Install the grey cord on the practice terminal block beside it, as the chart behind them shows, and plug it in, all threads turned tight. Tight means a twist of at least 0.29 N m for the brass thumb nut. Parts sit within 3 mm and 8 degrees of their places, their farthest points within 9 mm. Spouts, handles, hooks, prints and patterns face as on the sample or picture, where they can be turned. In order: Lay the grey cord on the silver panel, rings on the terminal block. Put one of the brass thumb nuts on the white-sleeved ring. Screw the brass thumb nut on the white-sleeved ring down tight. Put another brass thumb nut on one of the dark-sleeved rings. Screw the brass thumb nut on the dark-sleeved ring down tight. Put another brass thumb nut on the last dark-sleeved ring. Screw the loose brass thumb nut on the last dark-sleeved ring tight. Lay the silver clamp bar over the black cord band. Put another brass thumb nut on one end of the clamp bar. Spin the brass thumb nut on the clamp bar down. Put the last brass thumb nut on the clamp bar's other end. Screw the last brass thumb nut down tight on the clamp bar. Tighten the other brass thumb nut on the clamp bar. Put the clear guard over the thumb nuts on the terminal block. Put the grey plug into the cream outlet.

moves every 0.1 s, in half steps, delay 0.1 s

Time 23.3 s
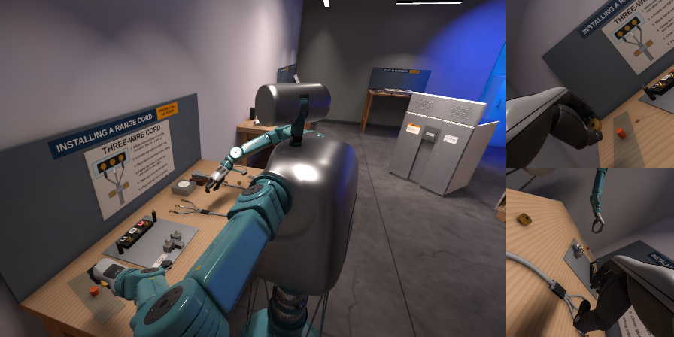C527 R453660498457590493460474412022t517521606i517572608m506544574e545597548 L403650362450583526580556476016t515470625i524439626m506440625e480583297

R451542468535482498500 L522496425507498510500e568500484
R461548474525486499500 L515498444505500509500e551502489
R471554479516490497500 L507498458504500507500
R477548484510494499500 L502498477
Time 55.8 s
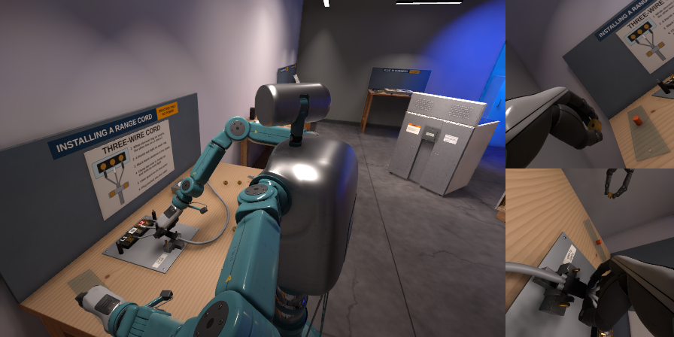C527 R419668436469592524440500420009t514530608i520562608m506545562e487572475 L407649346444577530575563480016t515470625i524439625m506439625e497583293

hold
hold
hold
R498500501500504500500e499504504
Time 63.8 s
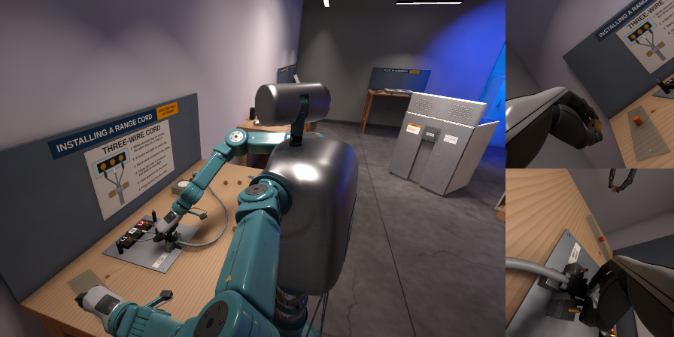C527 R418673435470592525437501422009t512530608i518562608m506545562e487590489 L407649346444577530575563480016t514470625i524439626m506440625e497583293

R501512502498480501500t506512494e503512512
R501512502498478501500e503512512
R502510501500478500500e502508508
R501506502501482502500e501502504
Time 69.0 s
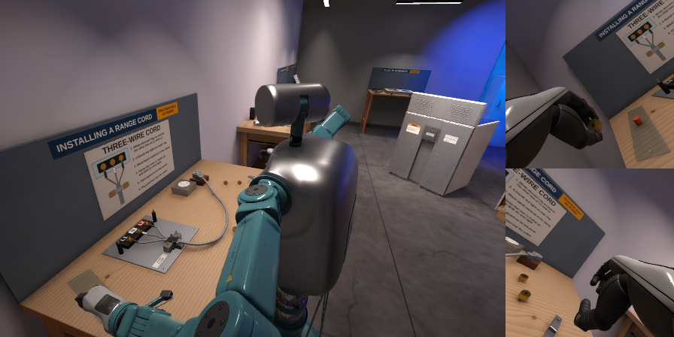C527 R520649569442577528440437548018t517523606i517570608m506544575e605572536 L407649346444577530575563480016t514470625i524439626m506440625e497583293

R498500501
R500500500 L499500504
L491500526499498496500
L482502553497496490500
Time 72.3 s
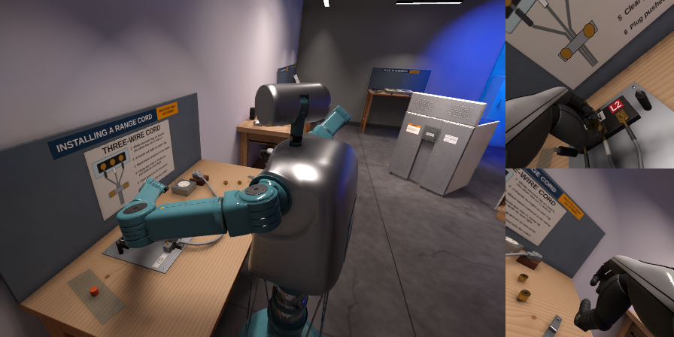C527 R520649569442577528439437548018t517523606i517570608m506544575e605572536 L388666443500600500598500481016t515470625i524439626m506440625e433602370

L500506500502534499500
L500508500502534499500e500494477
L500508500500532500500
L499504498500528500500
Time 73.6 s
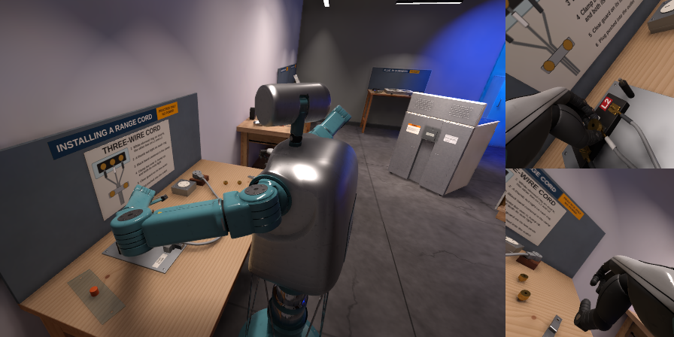C527 R520649569442577528439437548018t517523606i517570608m506544575e605572536 L388668443500600500585500447016t515470625i524439626m506439625e433602363

Le515552496
Le516552499
Lt502485496m501503499e520552503
Le521552507
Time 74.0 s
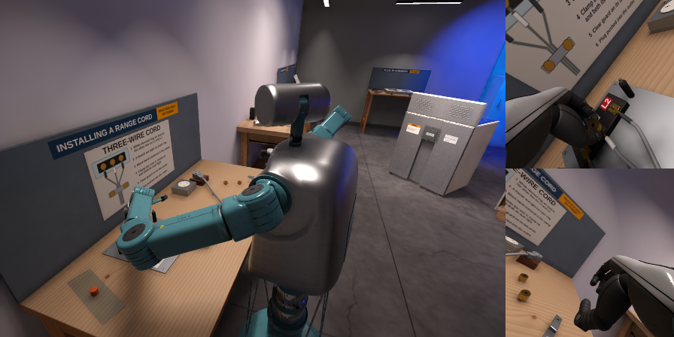C527 R520649569442577528439437548018t517523606i517570608m506544575e605572536 L388668443500600500585500447016t515470625i524439626m506439625e436612363

Le524550510
Le525550514
Le526550519
Le529548523
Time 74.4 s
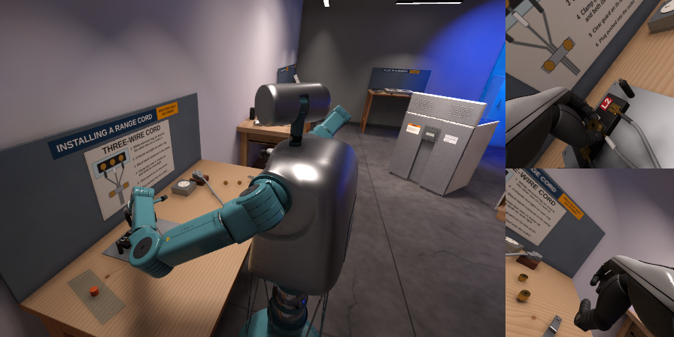C527 R520649569442577528439437548018t517523606i517570608m506544575e605572536 L388668443500600500585500447016t514470625i524439626m507439626e441622364

L500500500e531546527
Le532544530
Le529538529
hold
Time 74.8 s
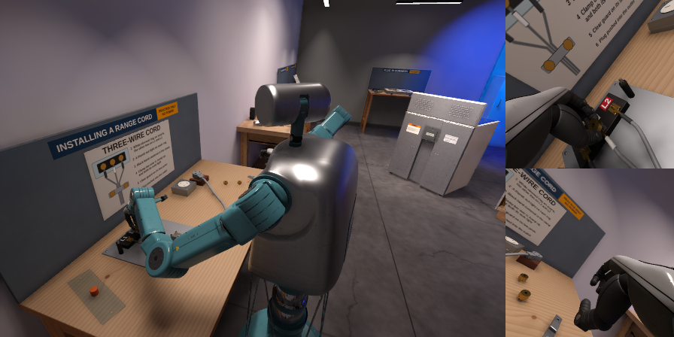C527 R520649569442577528439437548018t517523606i517570608m506544575e605572536 L388668443500600500584500447016t514470625i524439626m507439626e447632370

L502500499
hold
hold
L500498500499546498500
L500500500499592498500t503488496i498512495
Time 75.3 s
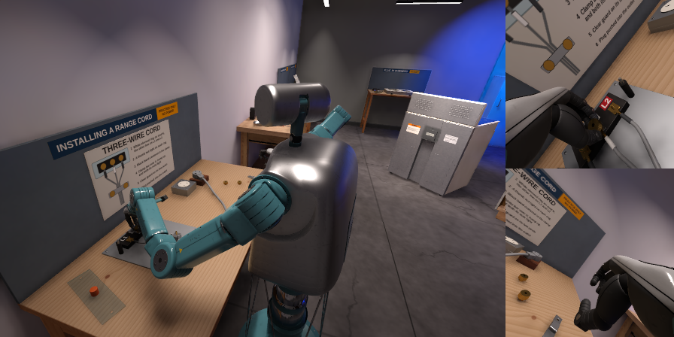C527 R520649569442577528439437548018t517523606i517570608m506544575e605572536 L388668443500600500585500447016t514469625i524438626m507439626e450635372

L502500499500610500500i498511496
L502500499502604499500t502491498i498509497m500502499
L500500500502568499500t500497499i499504499m500501499
L502502499t499501500i500500501m500499500
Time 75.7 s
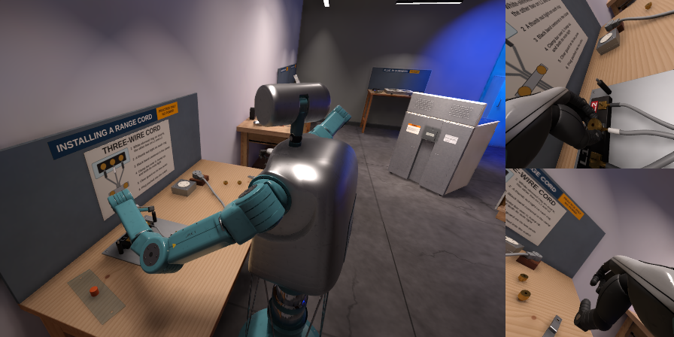C527 R520649569442577528439437548018t517523606i517570608m506544575e605572536 L388668444500600499531499405016t515469624i524438626m507438626e444627371

L501502498500502500500t500501500i500499500
L501502498500488500500t500501500i500499500m500498500
L502504499500458500500t500502500i500498499m500498500
L502504499500426500500t500505500i500495499m500495500
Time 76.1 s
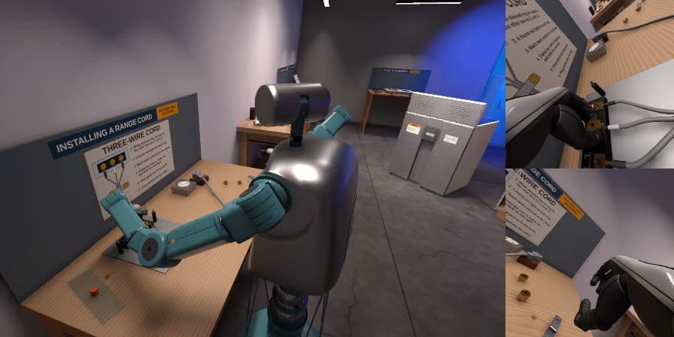C527 R520649569442577528439437548018t517523606i517570608m506544575e605572536 L388668443500600500523500403020t514471625i524436626m507437626e443626372

L500500500500410500500t501509500i499490499m500489500e527538492
L500498500500404500500t501506500i499492500m500490499
L501498502500404500500i500496500m500495500
L501498504500408500500m500501500
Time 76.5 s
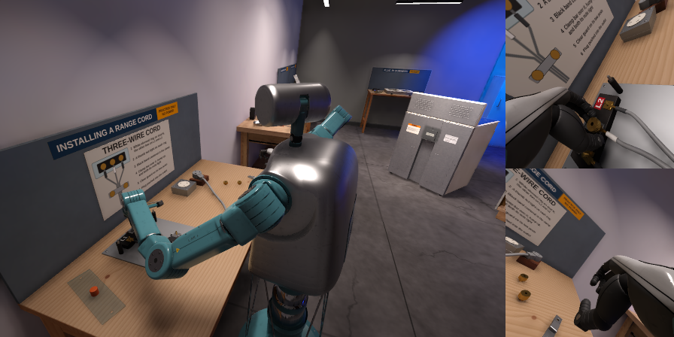C527 R520649569442577528439437548018t517523606i517570608m506544575e605572536 L388669443501600500574499432036t515478625i524427625m507427626e448633370

L499498502501438502500i500501500
hold
L500500500
hold
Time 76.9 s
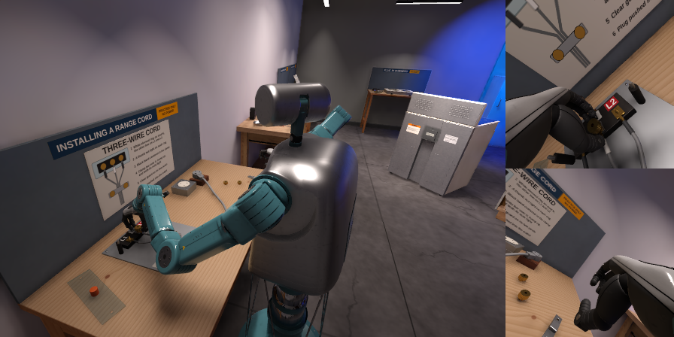C527 R520649569442577528439437548018t517523606i517570608m506544575e605572536 L388669444500600500596500471037t515479625i524427626m507428626e451636376

hold
hold
L487500504
L474498505
L472498496
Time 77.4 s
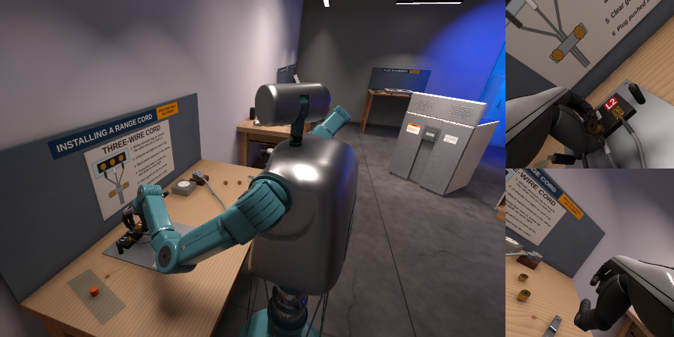C527 R520649569442577528439437548018t517523606i517570608m506544575e605572536 L387669444500600500596500470036t515479625i524428626m507428625e451635377

L475500484
L466500485t500494499
L460500497t500492499
L464500521500500500500t500491499
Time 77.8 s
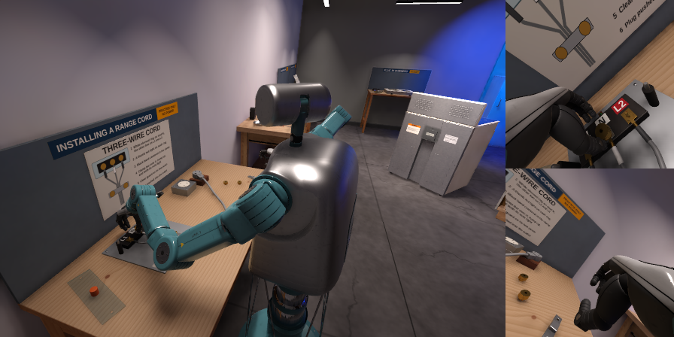C527 R520649569442577528440437548018t517523606i517570608m506544575e605572536 L382668442500600500596500470042t515485625i524428626m507428625e449633378

L478500540t502492499
L506500542
L530500531t501499500
L540500509t500503501
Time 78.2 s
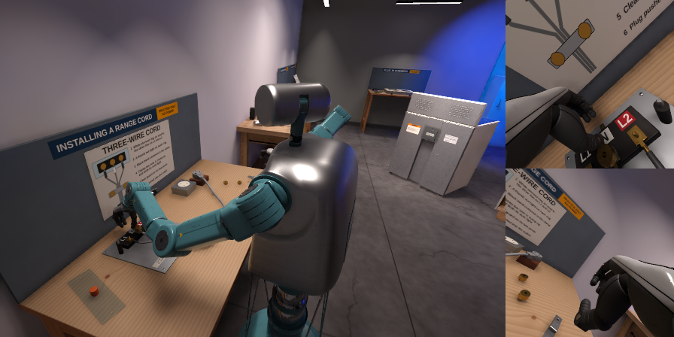C527 R520649569442577528439437548018t517523606i517570608m506544575e605572536 L377668448500600500595500470033t515475624i524428626m507428625e447629385

L536502489
L525504472t499507501
L510504464t497508501
L493504460t495508501
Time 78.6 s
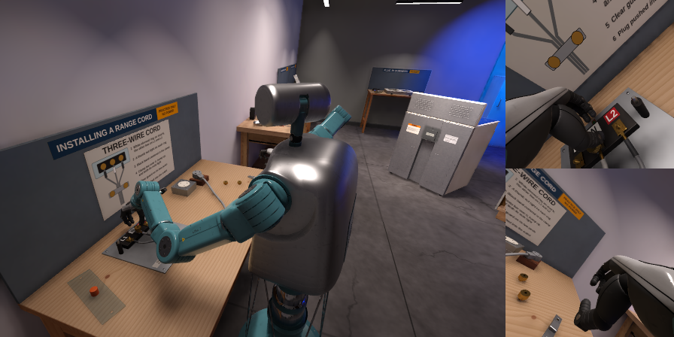C527 R520649569442577528440437548018t517523606i517570608m506544575e605572536 L385668448500600500595500470031t519474624i524428626m507428625e450633382

L479504462t491506500
L464502475t490501499
L457500496t492496499
L464500521t496494499
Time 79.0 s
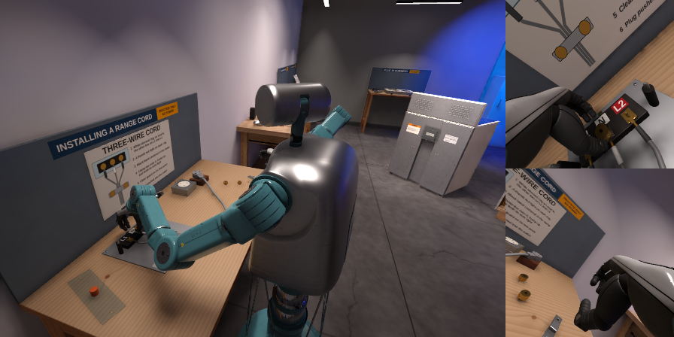C527 R520649569442577528439437548018t517523606i517570608m506544575e605572536 L382669442500600500596500471044t514486625i524428626m507428625e449633378

L480500537t502495500
L507500540t504496500
L530500533t507497501
L543502512t507500501
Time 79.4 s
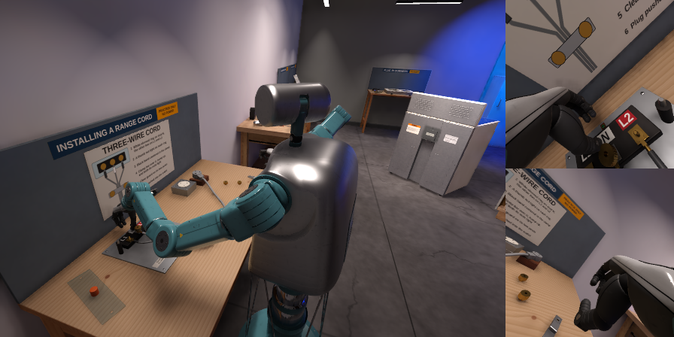C527 R520649569442577528439437548018t517523606i517570608m506544575e605572536 L377669448500600500596500470035t510478624i524428626m507428625e447629385

L541502490t506504501
L527504471t503507501e506520463
L510504464t499508501
L495504462t497507500
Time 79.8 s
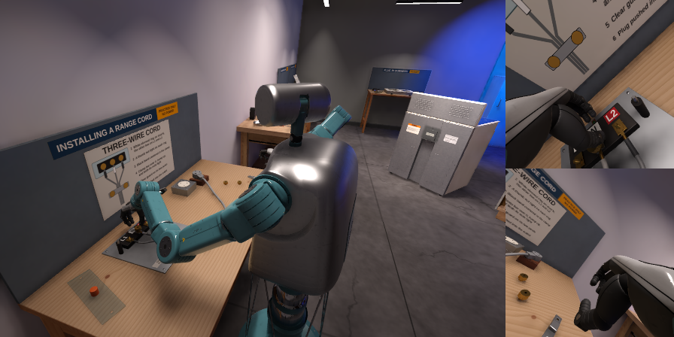C527 R520649569442577528440437548018t517523606i517570608m506544575e605572536 L384668448500600500595500470032t520475624i524428626m507428625e450633382

L482504466t493505500
L466504475t491501500
L458502491t490495500
L461500517t492489499
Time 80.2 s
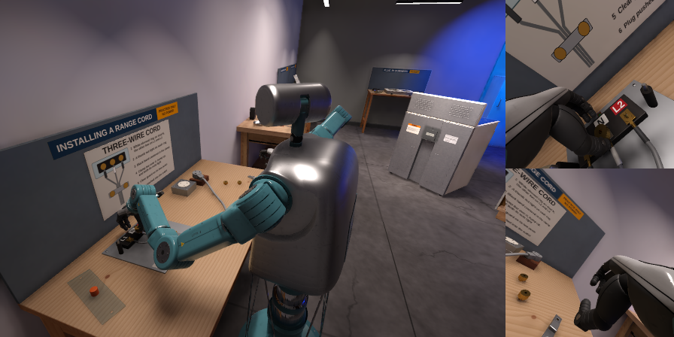C527 R520649569442577528440437548018t517523606i517570608m506544575e605572536 L382669442500600500596500470047t519490625i524428626m507428625e449633378

L478500538t497488499
L506500542t500491499
L530500533t503495499
L540500509t504499500
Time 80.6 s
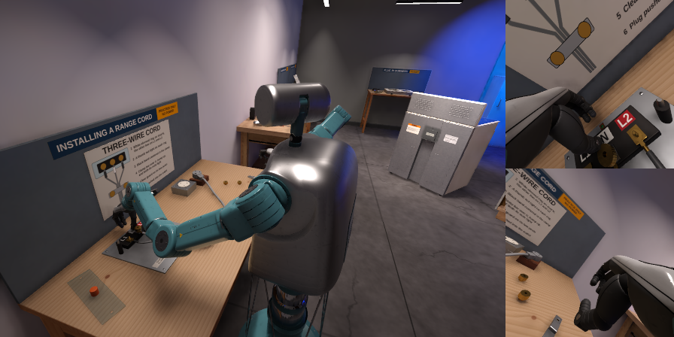C527 R520649569442577528439437548018t517523606i517570608m506544575e605572536 L377669448500600500595500470034t510476624i524428626m507428625e447629385

L540504488
L525504472t502506502
L512504463t499510502
L495504460t496511502
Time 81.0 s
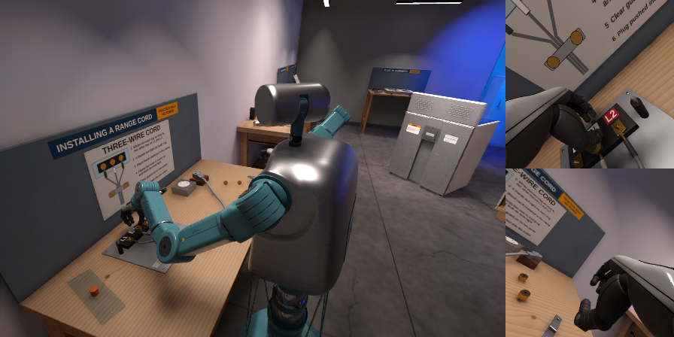C527 R520649569442577528440437548018t517523606i517570608m506544575e605572536 L384668449500600500595500470027t519470623i524428626m507428625e450633382

L480506460t492511501
L464506469t489507501
L454504486t488499500
L461500516t491492499
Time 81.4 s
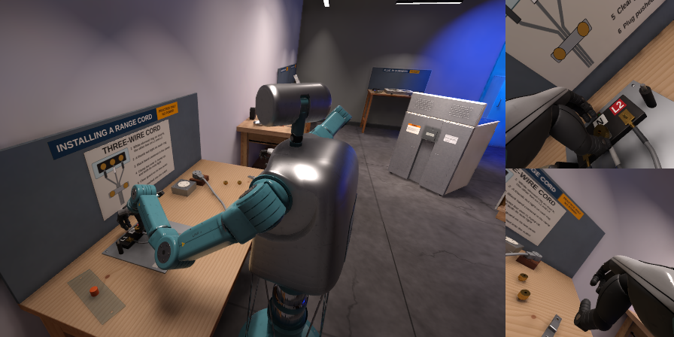C527 R520649569442577528440437548018t517523606i517570608m506544575e605572536 L382669443500600500596500471047t519489625i524428626m507428625e449633378

L478500538t495490499
L505500540t499492499
L530500533t504494499
L541502511t505498500
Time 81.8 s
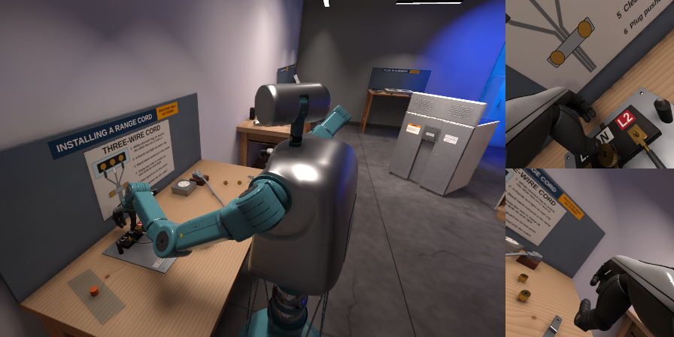C527 R520649569442577528439437548018t517523606i517570608m506544575e605572536 L377669448500600500596500470035t507478624i524428626m507428625e448629385

L541502492t506504501
L530504473t505509502e508520462
L514506463t501513502
L496506457t497514502
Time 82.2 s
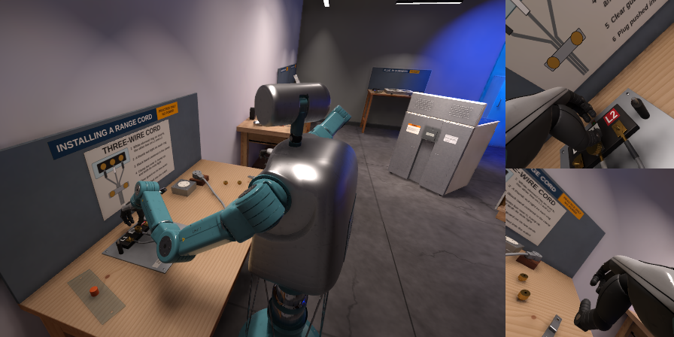C527 R520649569442577528440437548018t517523606i517570608m506544575e605572536 L384668449500600501595501470026t519468622i524428626m507428625e450633382

L482506459t492513502
L466506468t490509501
L456506486t489501500
L461502516t490493500
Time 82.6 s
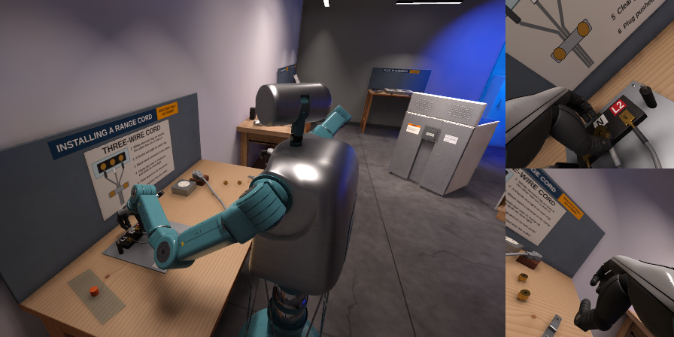C527 R520649569442577528440437548018t517523606i517570608m506544575e605572536 L382669443500600500596500471048t520491625i524428626m507428625e449633378

L478500538t494489500
L506500542t499489499
L530500533t505491500
L544500514t509496500
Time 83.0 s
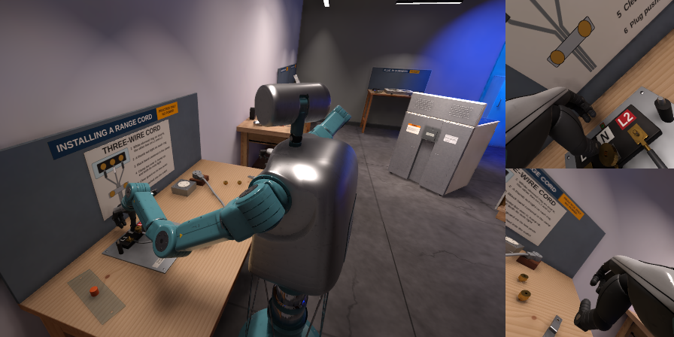C527 R520649569442577528439437548018t517523606i517570608m506544575e605572536 L377669447500600499595500470037t504480624i524428626m507428625e447629385

L545502497t511502501
L534506480t511509503
L518510468t509516504
L504510463t506524505
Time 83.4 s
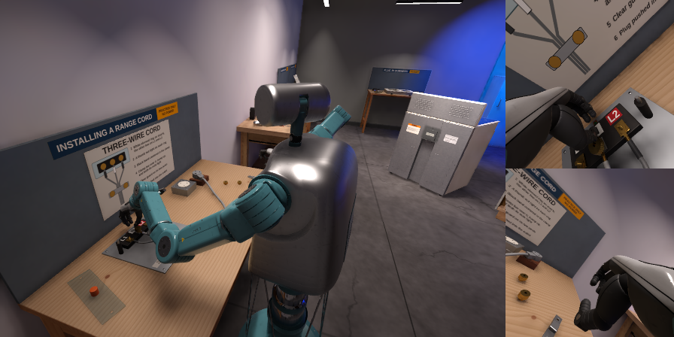C527 R520649569442577528439437548018t517523606i517570608m506544575e605572536 L383668448499600500595501470017t514460620i524428626m507428625e449633382

L494510466t502529506
L482510474t496534506
L475512480t492537505
L495514474t491536503
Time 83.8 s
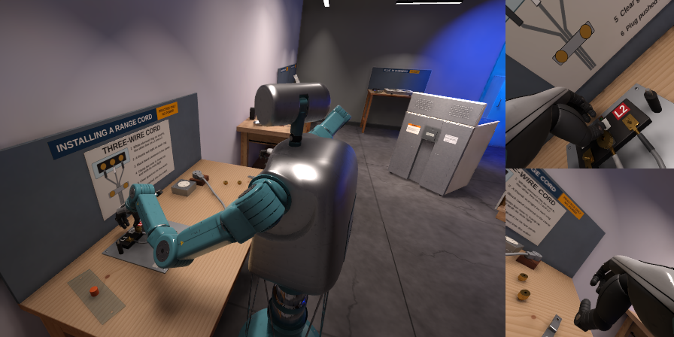C527 R520649569442577528440437548018t517523606i517570608m506544575e605572536 L380668444499600501595501470022t528464622i524428626m507428625e449633379

L522514467t488533501
L545514475t486534501
L559514495t484537500
L540498517t493503499
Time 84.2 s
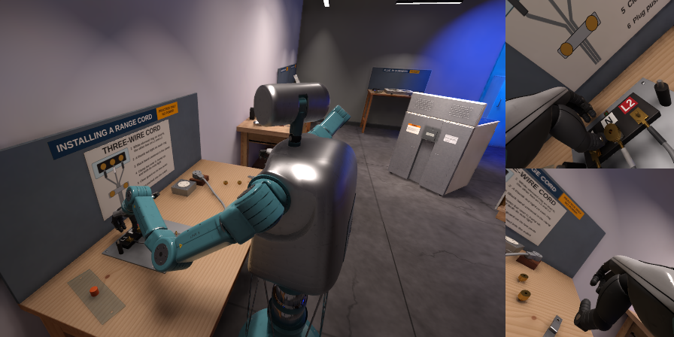C527 R520649569442577528439437548018t517523606i517570608m506544575e605572536 L382669440500600500596500471047t518490625i524428626m507428625e450634376

L522496525t499482500
L509498516t503478501
L504498505t504485500
hold
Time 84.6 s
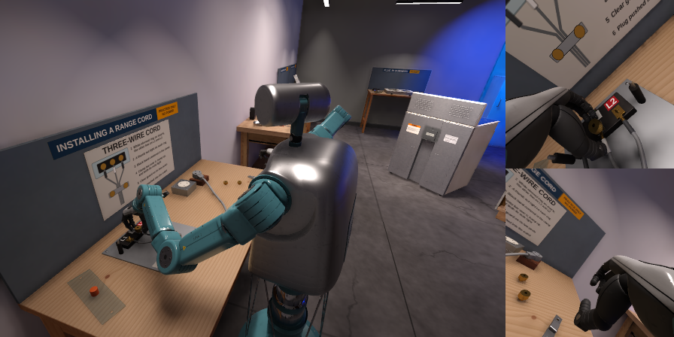C527 R520649569442577528439437548018t517523606i517570608m506544575e605572536 L388669444500600500596500470043t513486625i524428626m507428625e452636377

hold
L500504500500462500500t500498500i500502500m500502500e501498527
L500506500500422500500t500497499m500502499
L501502502500406500500t501485497i499508499m499508498
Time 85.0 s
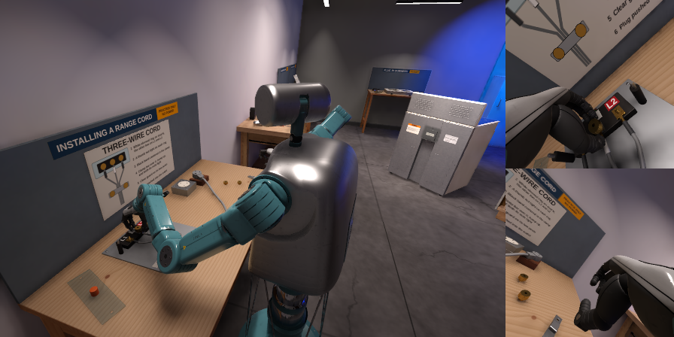C527 R520649569442577528439437548018t517523606i517570608m506544575e605572536 L388669443500600500598500480036t515479624i524428626m507428626e452636379

L501500502500404500500t500496500i500504500m500504500
L500500500498404501500t500498501i500505500m500504501
L500500500498410501500t500505501i501504500m500503501e496438588
L501498502498440501500i500505500m500505500
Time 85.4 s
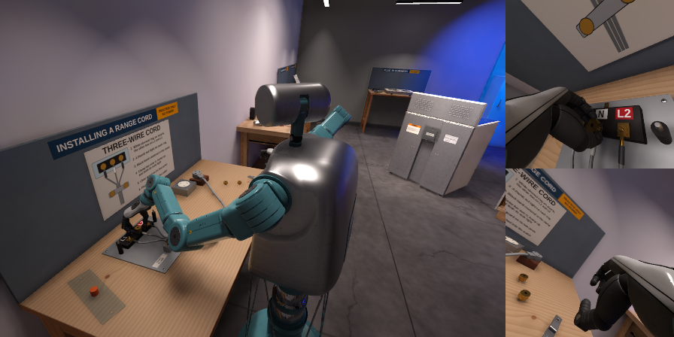C527 R520649569442577528439437548018t517523606i517570608m506544575e605572536 L388669444501600500588499547024t515473624i523434625m506434625e454631397

L500498500498472501500t500503500i500505500m500505500e492470523
Lt500499500i500501500m500501500
L502500499500500500500t501488497i499505498m500505497
Lt502474492i498511495m499511494e493496492
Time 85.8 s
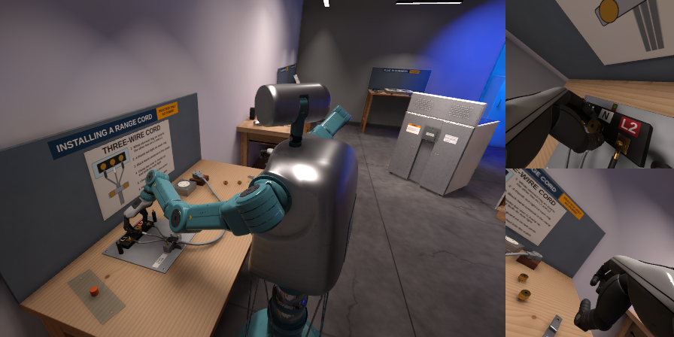C527 R520649569442577528439437548018t517523606i517570608m506544575e605572536 L388669444500600500572500570023t515476624i524438626m507437626e453624404

L502500499500500500500t504464485i497517493m499517491
Lt504466484i497519492m499518491
L500498500500508500500t503466484i497519492m499519491
L500500500500546500500t503466484
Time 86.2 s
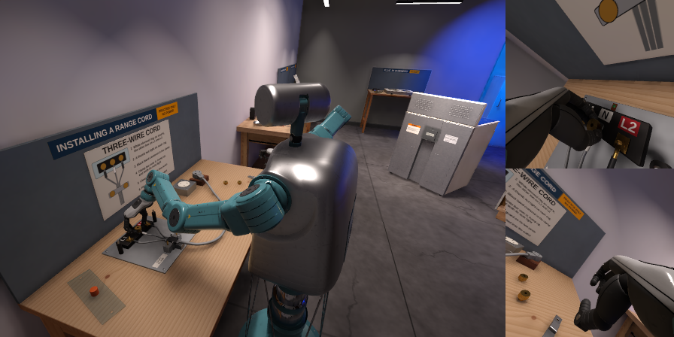C527 R520649569442577528439437548018t517523606i517570608m506544575e605572536 L388669444500600500572500570015t516469623i524439625m507438624e452623403

L499500498502584499500
L499500498502604499500
L499500498500608500500
L499500498500608500500
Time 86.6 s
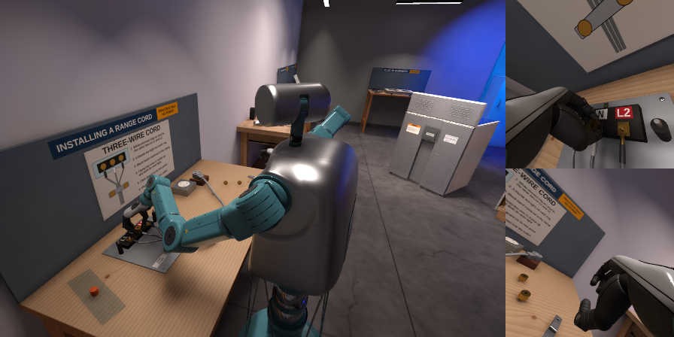C527 R520649569442577528439437548018t517523606i517570608m506544575e605572536 L388669444500600500597500526015t516469623i525440624m509438625e451632388

L499500498500604500500
L499500498502580499500
L499498496502554499500
L499500496502542499500
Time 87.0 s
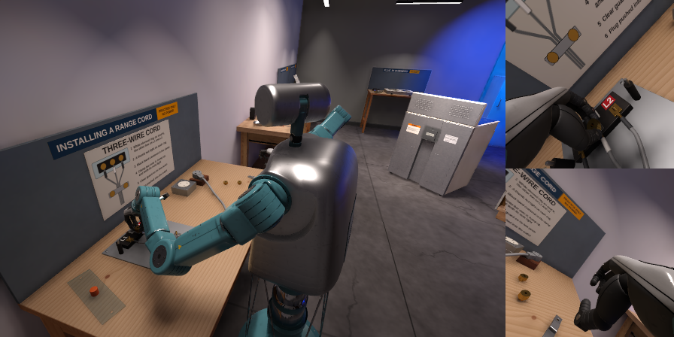C527 R520649569442577528439437548018t517523606i517570608m506544575e605572536 L388669444500600500590500457015t516469623i525440625m509438625e448633372

L498500499500538500500
L498500499500538500500
L499500498500538500500
L497500497500536500500
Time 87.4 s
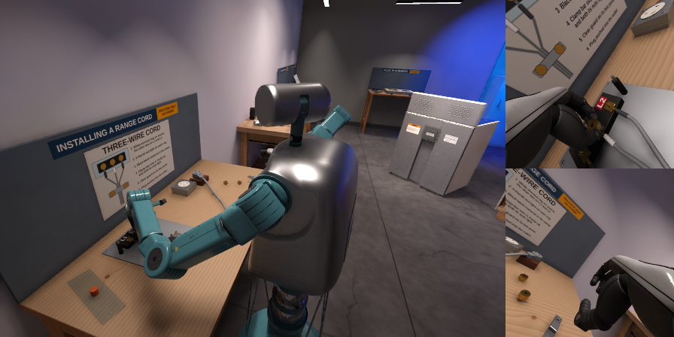C527 R520649569442577528439437548018t517523606i517570608m506544575e605572536 L388669444500600500574500432015t516469623i525440625m509438625e447631368

L497500497499534498500
L497498497501522498500
hold
L498498499500500500500
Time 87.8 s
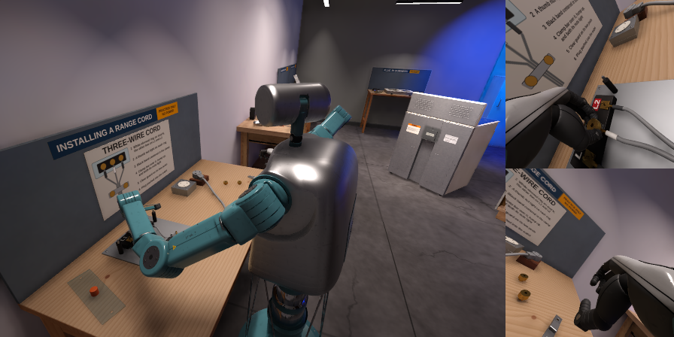C527 R520649569442577528439437548018t517523606i517570608m506544575e605572536 L388669444500600500556500417015t516469623i525440625m509438625e445629367

hold
hold
L497500497500514500500
L497500497500528500500t504465483i496518493m496520490
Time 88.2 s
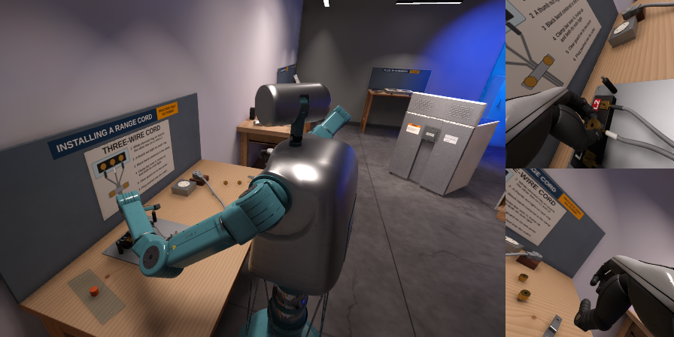C527 R520649569442577528439437548018t517523606i517570608m506544575e605572536 L388669444500600500556500417015t516469623i525440625m509438625e445629367

L497500497500534500500
L498500499500534500500
L498500501500534500500i495521491m504510495
L498498501500534500500
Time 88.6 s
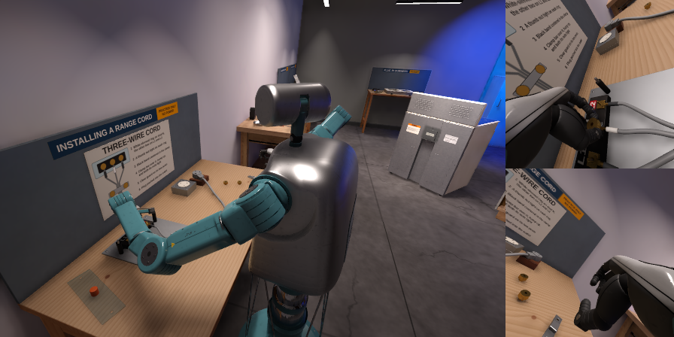C527 R520649569442577528440437548018t517523606i517570608m506544575e605572536 L388670443500600500536500407011t517467623i525438625m501445622e443627368

L498500501500536500500
L498500501499536498500t501470486m502510495
L500500500499534498500t498476491i497518493m502507497
L501500502500532500500t497478491m502506497
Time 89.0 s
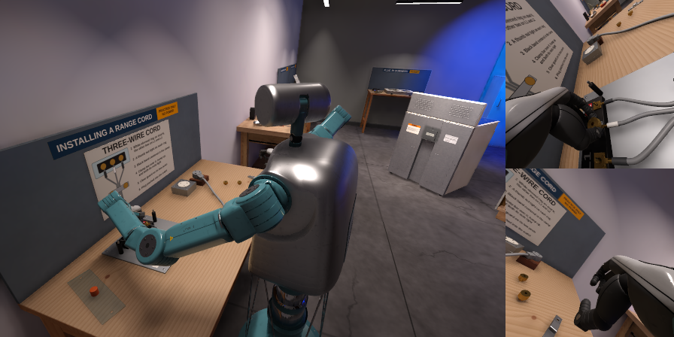C527 R520649569442577528439437548018t517523606i517570608m506544575e605572536 L388669443500600500511500401012t519467623i524437626m504444623e441623373

L502500499498522501500m501506497
L502500499t497473489i497520493m500508496
Lt498470486i497522491m500510494
Lt498467484i496524490m500512494
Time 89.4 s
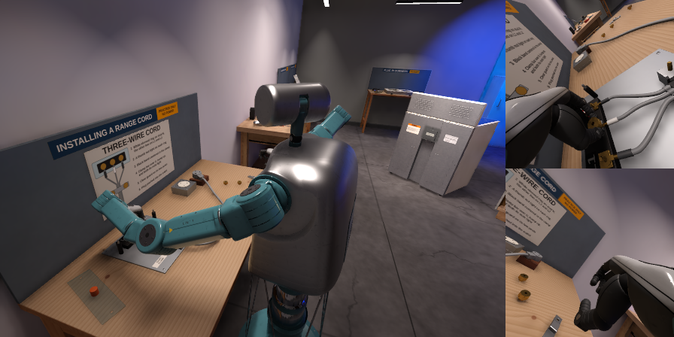C527 R520649569442577528439437548018t517523606i517570608m506544575e605572536 L387669443500600500496500400013t519468623i524437626m505443624e440619378

Lt498474489i496518493m500509495
L502500501500498500500t500491498i497505499m500503499
Lt502501500i499498500m501500500
L500500500500498500500t502501500i499497500m501499500
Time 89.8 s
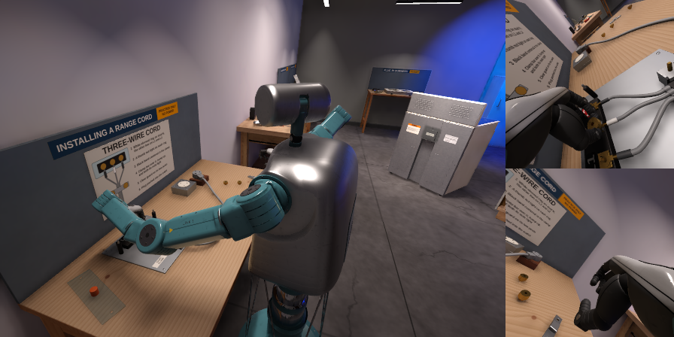C527 R520649569442577528439437548018t517523606i517570608m506544575e605572536 L388669443500600500496500400013t517468623i527438625m504442624e440620378

L500500500500498500500t501501500i499497500m500498500
L500500500500496500500t500502500i499497500m500498500
L500500500500490500500t500505500i499495500m500492501
L501502498498460501500t498508500i499494500m501488501
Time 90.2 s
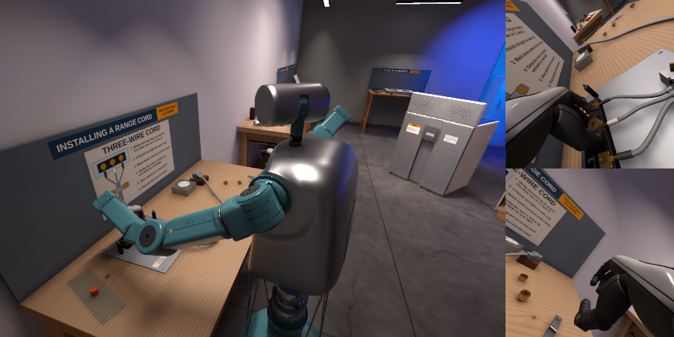C527 R520649569442577528439437548018t517523606i517570608m506544575e605572536 L387669443500600500498500400019t518471624i525434626m504440624e440620377

L501500498498428501500t498505501i499496500m502489501e516534439
L504500499500412500500m501495501
L502498501502408499500t498500501
L502500501502408499500t499500500m500501500
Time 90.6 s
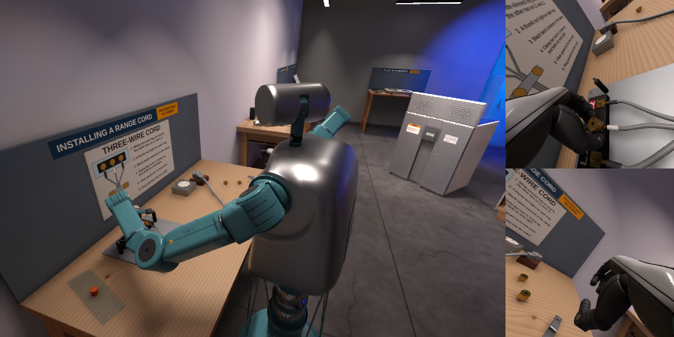C527 R520649569442577528439437548018t517523606i517570608m506544575e605572536 L388670443500600499540499408034t516477624i524429626m506428625e443626368

L501500502502408501500
L501500502501406502500
L500500500500412500500t500497500i500504500m501503500
L501498502500442500500t501495500i500506500m501505500
